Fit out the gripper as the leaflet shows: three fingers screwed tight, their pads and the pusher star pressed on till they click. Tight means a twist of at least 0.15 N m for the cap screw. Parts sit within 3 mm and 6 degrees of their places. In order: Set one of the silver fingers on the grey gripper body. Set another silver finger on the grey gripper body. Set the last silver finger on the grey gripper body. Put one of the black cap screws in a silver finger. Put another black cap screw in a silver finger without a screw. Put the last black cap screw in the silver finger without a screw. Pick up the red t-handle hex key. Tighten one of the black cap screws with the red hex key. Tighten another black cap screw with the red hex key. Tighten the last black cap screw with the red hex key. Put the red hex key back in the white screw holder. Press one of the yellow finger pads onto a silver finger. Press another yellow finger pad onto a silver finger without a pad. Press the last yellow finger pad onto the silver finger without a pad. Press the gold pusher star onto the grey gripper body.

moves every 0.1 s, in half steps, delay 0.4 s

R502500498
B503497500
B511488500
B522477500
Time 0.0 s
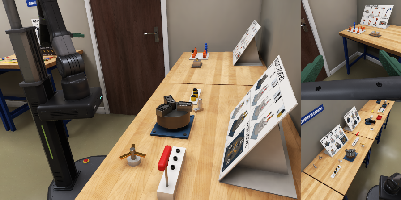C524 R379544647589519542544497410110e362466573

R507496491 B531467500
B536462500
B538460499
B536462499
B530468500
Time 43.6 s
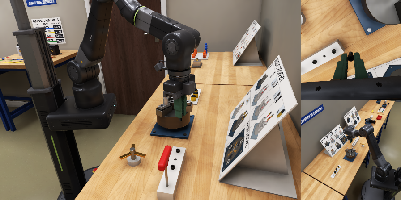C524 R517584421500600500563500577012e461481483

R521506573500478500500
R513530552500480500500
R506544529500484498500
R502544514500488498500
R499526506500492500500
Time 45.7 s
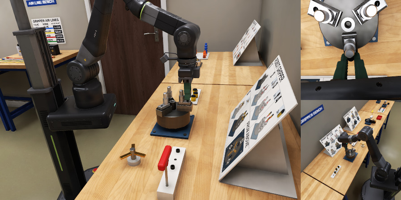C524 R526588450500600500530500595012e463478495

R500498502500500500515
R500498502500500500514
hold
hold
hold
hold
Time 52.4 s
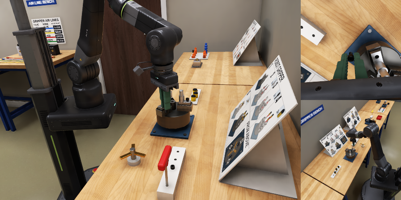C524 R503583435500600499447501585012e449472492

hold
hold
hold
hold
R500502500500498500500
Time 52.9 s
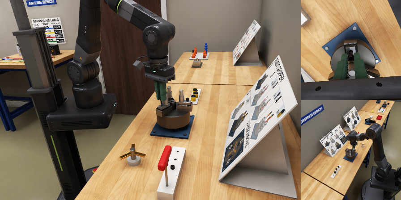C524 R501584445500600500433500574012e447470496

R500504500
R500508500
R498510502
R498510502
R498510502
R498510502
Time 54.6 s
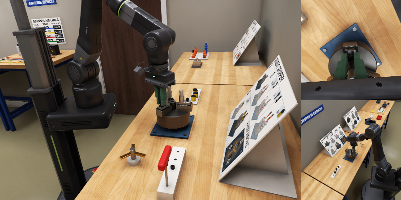C524 R501589445500600501432500574012e449471494

R500500502500500500514
hold
hold
R498498502
hold
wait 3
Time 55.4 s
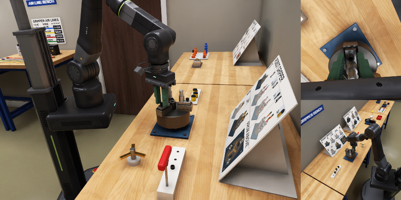C524 R501589445500600501432499573026e449471494

R498486502
R498476500
R500470488500496498500
R501474474500490500500
R501488444498482500500
R503504418498476500500
R505518402500474500500
R505526400500472500500
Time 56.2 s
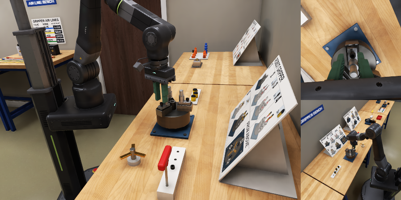C524 R501583442500600501430500571026e448471494

R505532400498472500500
R503534400498472500500
R503534400498472500500
R505536402498470500500
R505538404498472500500
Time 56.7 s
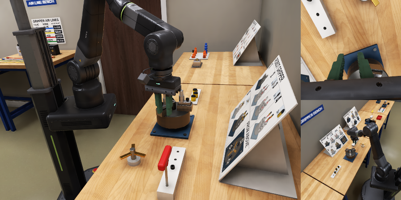C524 R503589416500600501414500552026e456480478

R504538408498474500500
R503534430498478500500
R502526454498484498500
R499514480
R499504496500498500500
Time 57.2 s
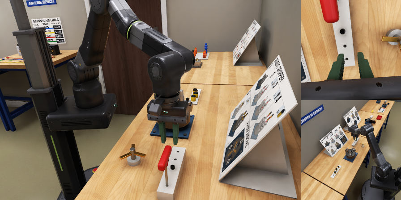C524 R504599389500600501404499527026e463496459

hold
hold
R498514502
R498532502498500500500
R498538502
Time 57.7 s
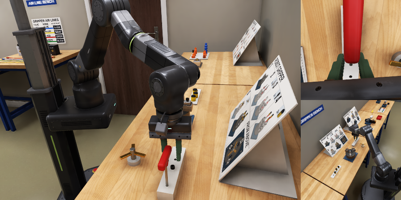C524 R505603382500600501402500520026e464502454

R499532504
R497518504
hold
hold
hold
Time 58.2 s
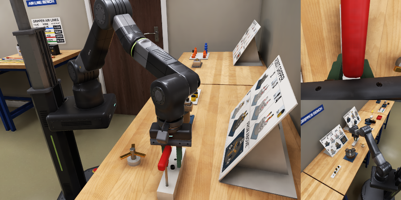C524 R505611382500600500402500520026e466505452

R498498502500500500474
hold
hold
hold
hold
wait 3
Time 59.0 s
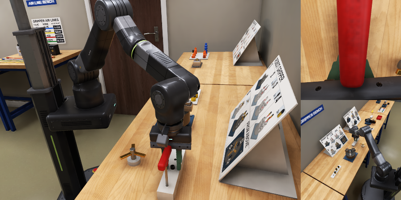C524 R504612382500600500402500520012e466505452

R500474502
R497450506
R491442519498498498500
R487448539500494500500
R479452564500490500500
R475454583500490500500
R471458593500490500500
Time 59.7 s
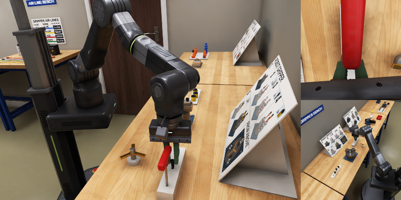C524 R504604384500600499402500519012e464500455

R473462595502488500500
R475466596502488500500
R479466598500488500500
R483468601500488500500
R487466599502490500500
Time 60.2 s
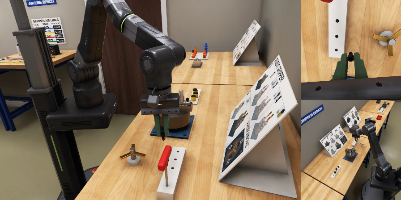C524 R498592405501600499400501509012e456483471

R493466598502490500500
R497464598502488500500
R505462600500488500500
R511460598500488500500
R522460596502488500500
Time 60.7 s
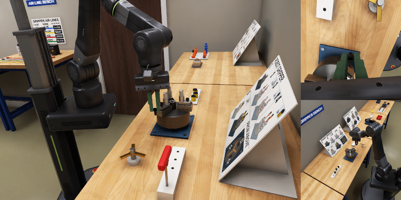C524 R494584432501600499400501499012e446471490

R533464589502490500500
R542478580502490500500
R545496569502490500500
R542522550502492500500
R534544533500492500500
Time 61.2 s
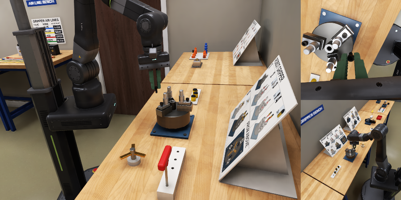C524 R498573457500600499401500488012e436465505

R520550517500494500500
R507544507500494498500
R500526502
hold
hold
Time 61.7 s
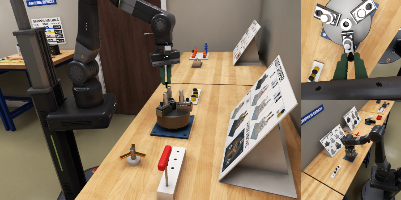C524 R508580469500600500402499480012e444467507

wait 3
R500500500
hold
R498498500
R498498500
hold
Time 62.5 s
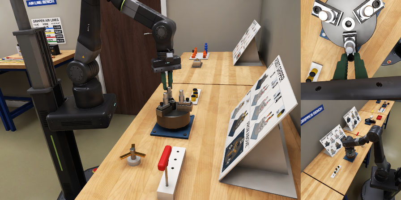C524 R508584470501600500402501478012e446468507

hold
R498502502
R498504502
R498508500500500502500
R498510500
R498510502
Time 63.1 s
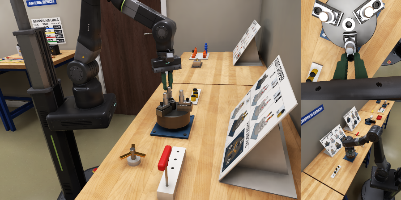C524 R508584469501600500402501478012e446468507

R498510502
R498510502
R498510500
R498508500
hold
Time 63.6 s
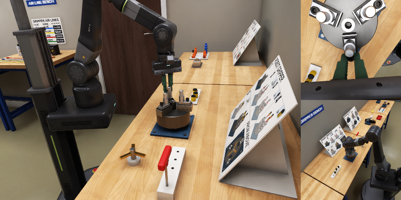C524 R508587469500600500402500478012e448469506

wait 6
R498498502500500500514
hold
hold
hold
hold
hold
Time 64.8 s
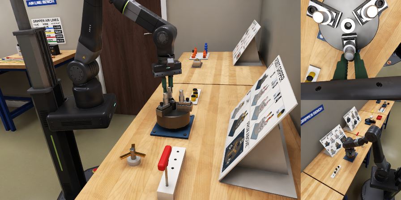C524 R508589469500600500402500478012e449469506

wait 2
R500488500
R498474500
R498456498500504498500
R497440494500508498500
R495426477500510500500
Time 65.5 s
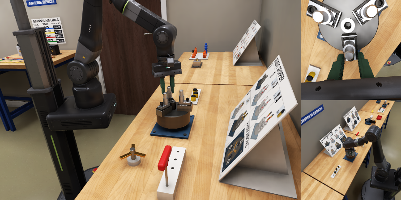C524 R508588469500600500402500478026e449469506

R494420457500512500516
R493434430500512500500
R490454410500512500500
R489480398500514502500
R490498394500514500500
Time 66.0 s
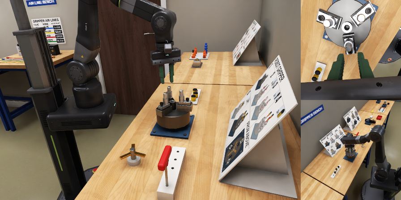C524 R508571464501600500401501486026e440466507

R490512394500514500500
R488516393500514500500
R488518393500514500500
R490516394500514500500
R490516394498514500500
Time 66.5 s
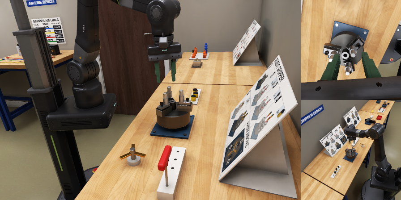C524 R506566437501600501400501498042e445469495

R488518395498514500500
R488518395500512500500
R488516393500512500500
R488518393498514500500
R488518395498514500500
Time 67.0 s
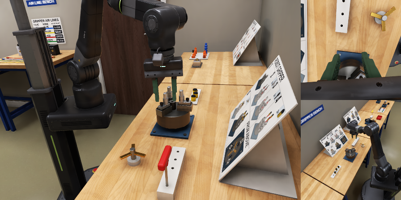C524 R503571407501600502401500512042e453479477

R489520398500514500500
R489522402500514500500
R490522424498510500500
R492518451498506500500
R497510477
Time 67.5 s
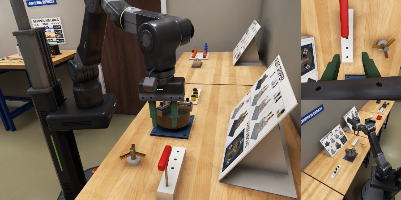C524 R500577377500600502403500524042e458495456

R499502494500502500500
hold
hold
hold
hold
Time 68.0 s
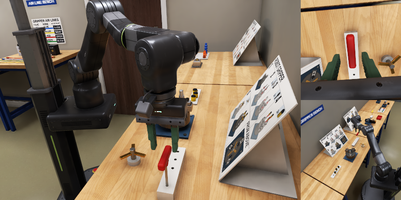C524 R499581365500600502405500530042e460506446

R497498504
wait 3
R497514504
R497532504
R499550504
R500558502
R497564504498500498500
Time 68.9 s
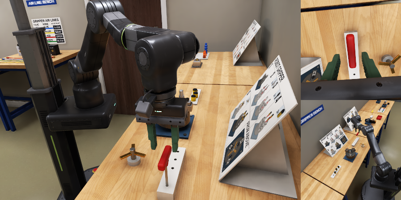C524 R499581365500600502405500530042e460506447

R497560504
R497548504
R497536504
R497518504
hold
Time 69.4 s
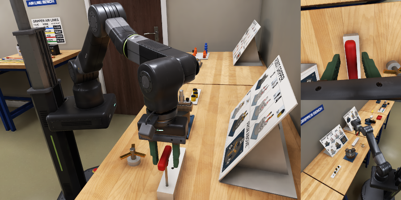C524 R499597365501600502405500530042e462510445

hold
R498496502500500500460
R498498502500500500460
R498498502500500500460
R498498502500500500461
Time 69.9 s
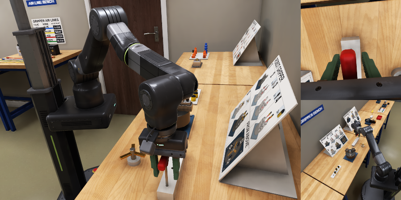C524 R499603366501600502405501530042e462511444

hold
hold
hold
hold
hold
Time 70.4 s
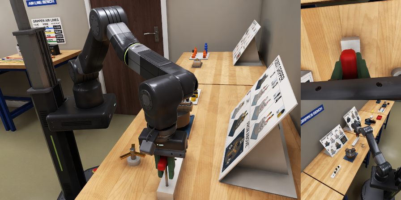C524 R499603366501600502405500530017e462511444

hold
R500482502
R500466502
R498454502
R497450506
R499452520500494500500
R500458542500486500500
R499460566500478500500
R499458587500474500500
R499458595498472500500
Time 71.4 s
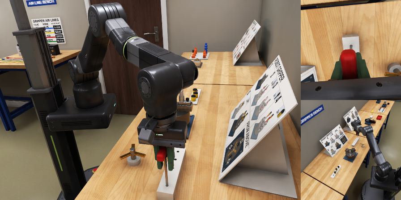C524 R499594366501600502404501529017e461506447

R499460597500472500500
R501462597500472500500
R501464597500472500500
R499462599500472500500
R499462599500472500500
